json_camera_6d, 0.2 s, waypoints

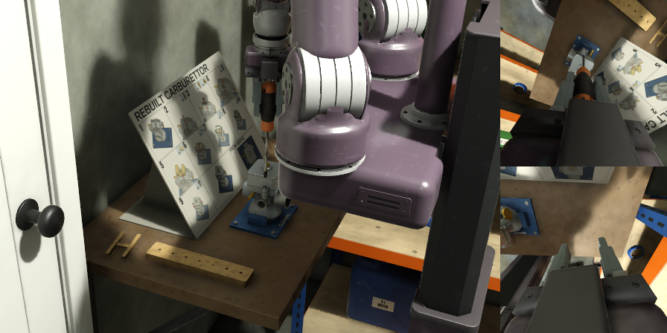R 120 -130 1659, -3 88 47, 18 -46 87, 50. L 36 -115 1388, -3 88 47, -100 -6 5, 32. Base. Camera 852, 3 -88 -48
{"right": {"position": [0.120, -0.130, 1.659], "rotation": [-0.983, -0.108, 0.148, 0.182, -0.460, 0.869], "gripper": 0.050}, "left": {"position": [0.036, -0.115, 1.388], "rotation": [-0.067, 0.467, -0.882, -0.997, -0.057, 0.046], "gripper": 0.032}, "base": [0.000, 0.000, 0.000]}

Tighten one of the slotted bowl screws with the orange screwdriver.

{"right": {"position": [0.120, -0.130, 1.659], "rotation": [-0.983, -0.108, 0.148, 0.182, -0.460, 0.869], "gripper": 0.050}, "left": {"position": [0.037, -0.104, 1.389], "rotation": [-0.078, 0.466, -0.881, -0.997, -0.062, 0.055], "gripper": 0.023}, "base": [0.000, 0.000, 0.000]}
